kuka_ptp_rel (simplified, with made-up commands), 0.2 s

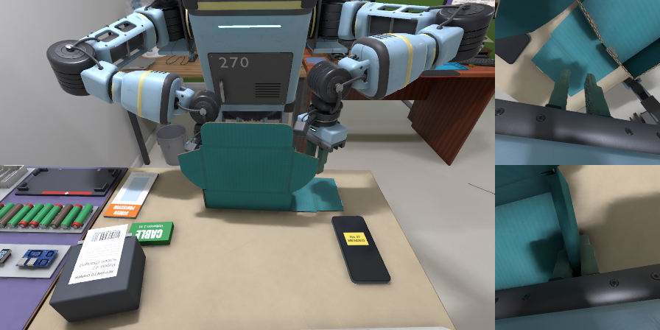R joints 106 30 -106 117 61 -76 94, 429 -99 821, 21 0 -98, -3 -100 -1, 9. L joints 119 42 -105 118 83 -77 21, 440 169 895, 6 0 -100, -82 -56 -5, 22. Torso joints 426. Base. Camera 949 25 1293, -79 -4 -62, -4 100 -1

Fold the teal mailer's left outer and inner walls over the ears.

R: GRIP(6.6)
L: PTP_REL {A1 -1.12, A2 3.45, A3 0.25, A4 0.30, A5 -0.90, A6 -0.33, A7 10.80}
L: GRIP(18.1)
